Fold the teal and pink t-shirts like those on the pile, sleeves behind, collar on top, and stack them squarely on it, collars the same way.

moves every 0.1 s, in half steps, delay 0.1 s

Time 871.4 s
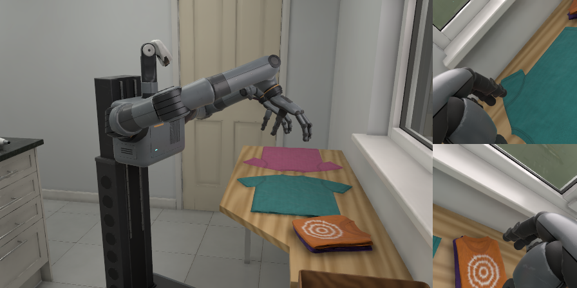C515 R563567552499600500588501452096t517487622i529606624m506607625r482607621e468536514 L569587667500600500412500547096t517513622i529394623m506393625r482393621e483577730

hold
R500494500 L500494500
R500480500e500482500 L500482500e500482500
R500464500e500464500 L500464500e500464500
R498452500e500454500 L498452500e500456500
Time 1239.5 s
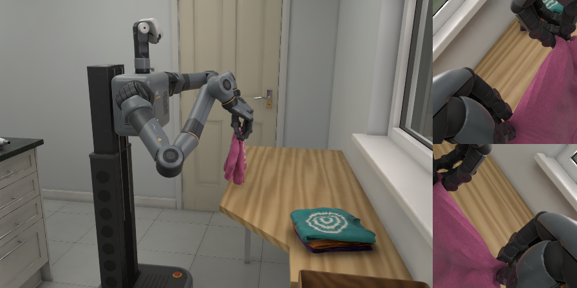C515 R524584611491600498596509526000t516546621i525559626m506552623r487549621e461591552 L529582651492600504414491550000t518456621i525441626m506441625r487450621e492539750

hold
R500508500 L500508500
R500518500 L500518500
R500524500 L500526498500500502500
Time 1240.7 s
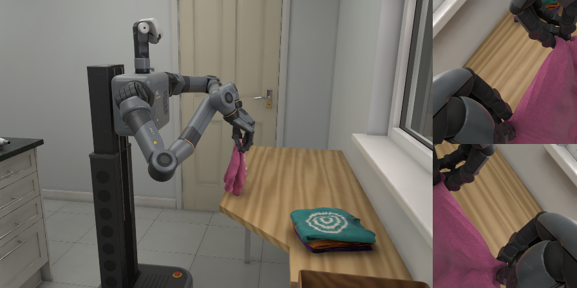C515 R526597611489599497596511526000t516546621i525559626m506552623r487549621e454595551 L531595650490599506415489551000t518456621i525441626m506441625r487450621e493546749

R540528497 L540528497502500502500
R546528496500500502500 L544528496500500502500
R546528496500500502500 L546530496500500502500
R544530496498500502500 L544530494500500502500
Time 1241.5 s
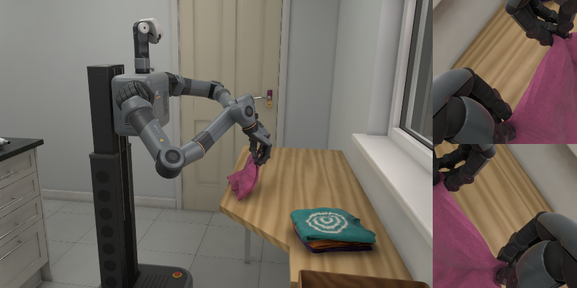C515 R543610610484599496595516526000t516546621i525559626m506552623r487549621e461593555 L548608649486599508415484551000t518456621i525441626m506441625r487450621e498553741

R540532497498500502500 L540534495503500504500
R540532497500500502500 L538534495
R538534495500500502500 L538534495502500502500
R538534495498500502500 L536534496502500502500
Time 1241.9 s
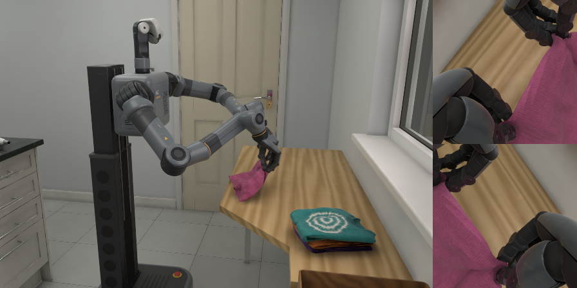C515 R552618609482598495595519526000t516546621i525559626m506552623r487549621e465591558 L557616648484598509416481550000t518456621i525441626m506441625r487450621e501556736

R536534496498500502500 L536534496502500502500
R534532496498500502500 L534534496501500504500
R532532497499500504500 L532532497501500504500
R530532499 L530532497502500502500
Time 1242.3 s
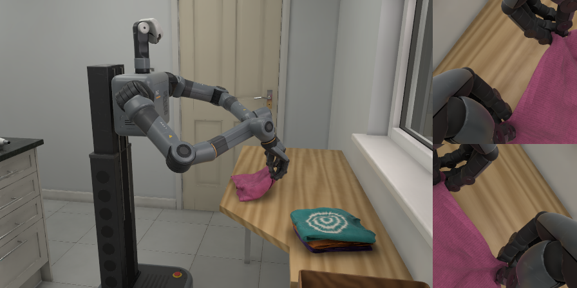C515 R560625608479598494594522526000t516546621i525559626m506552623r487549621e470590562 L565623647481598511416478550000t518457621i525441626m506441625r487450621e504559729

R526532498500500502500 L526532498502500502500
R524530498498500502500 L524530498
R522528498498500502500 L522528498502500502500
R518526499498500502500 L518528497
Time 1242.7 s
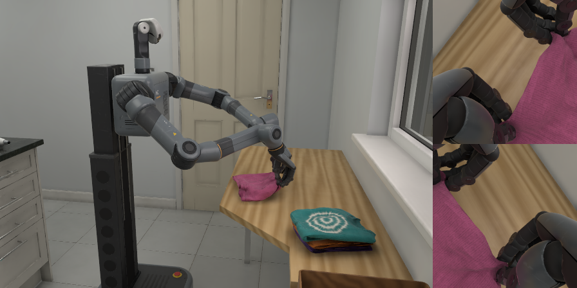C515 R566632608476597494593524526000t516546621i525559626m506552623r487549621e474588566 L571630647479597512417476550000t518457621i525441626m506441625r487450621e505562723

R516526497 L516526497500500502500
R514524498500500502500 L512524500500500502500
R510524500500500502500 L510522498502500502500
R508520499498500502500 L510520498
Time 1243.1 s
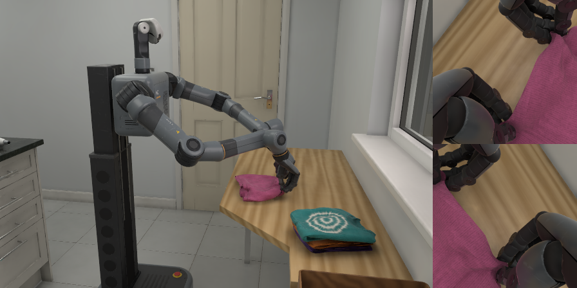C515 R570638607475596493593526526000t516546621i525559626m506552623r487549621e477587570 L575636647477596513417474550000t518457621i525441626m506441625r487450621e506564718

R508516499 L508516499e504498487
L504510499e505498491
R500504500 L502502500500500500500
R500500500500502500500 L498500500
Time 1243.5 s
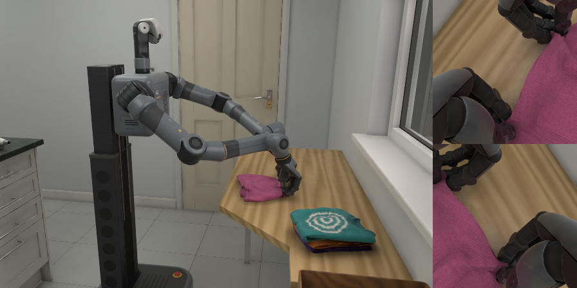C515 R571642607473596492593528526000t516546621i525559626m506552623r487549621e478586572 L577640646477596514417473549000t518457621i525441626m506441625r487450621e507565715

hold
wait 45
Rt506529483i498474488 Lt504469482i498526488
Rt504518491i498481492m500496497r500503500 Lt502480490i498518492m500510495r500497500
Rt502500500i499493497m500503500r499507500 Lt500498499i499507497m500503498r499493500
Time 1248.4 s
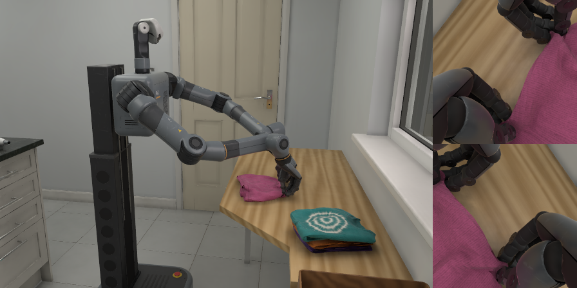C515 R571642607473596493593528525000t516546621i525559626m506552623r487549621e478586572 L576640646476596514417473549000t518457621i525441626m506441625r487450621e507565715

Rt501489503i500500499m500507501r499508500 Lt499508502i500500499m500500499r499491500
Rt501487503m500508501r499507500 Lt499510502
Rt501488503m500507501 Lt499509502i500499499m500500499
Rt500491501i500503500r500504500 L500500500t499509502i500497500m500497500r500496500
